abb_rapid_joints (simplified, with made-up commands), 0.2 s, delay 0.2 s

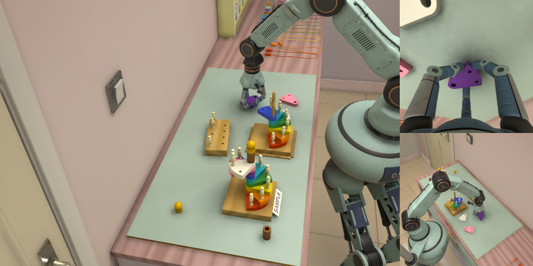R joints 140 47 99 10 42 -22, -440 -338 35, 0 0 -100, -59 -81 0, 43, tips 0 -13 145, 18 11 146, -47 27 147. Torso joints 205. Base. Camera 797 -948 978, -75 23 -62, 35 94 -7
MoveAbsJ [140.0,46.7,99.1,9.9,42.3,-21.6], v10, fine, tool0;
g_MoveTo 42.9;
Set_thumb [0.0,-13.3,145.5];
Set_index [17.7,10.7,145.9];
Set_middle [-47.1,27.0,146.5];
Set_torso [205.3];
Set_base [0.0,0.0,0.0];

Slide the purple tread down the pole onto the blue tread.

MoveAbsJ [137.9,37.3,99.8,9.0,50.8,-17.3], v300, fine, tool0;
g_MoveTo 27.9;
Set_thumb [0.0,2.9,136.3];
Set_index [-3.7,-1.2,133.1];
Set_middle [-19.0,10.8,141.0];
